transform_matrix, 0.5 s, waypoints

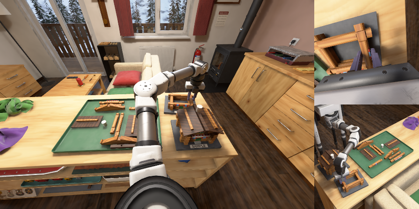R 816 -246 74, 1 0 -100, -11 -99 0, 26. Base. Camera 253 -1 529, 74 -1 -67, -2 -100 0
matrix: 0.993 -0.114 0.006 0.816 -0.114 -0.994 0.002 -0.246 0.006 -0.003 -1.000 0.074; gripper: 0.026
base: 0.000 0.000 0.000

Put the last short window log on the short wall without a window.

matrix: 0.992 -0.122 0.004 0.817 -0.122 -0.992 0.003 -0.243 0.003 -0.003 -1.000 0.097; gripper: 0.034
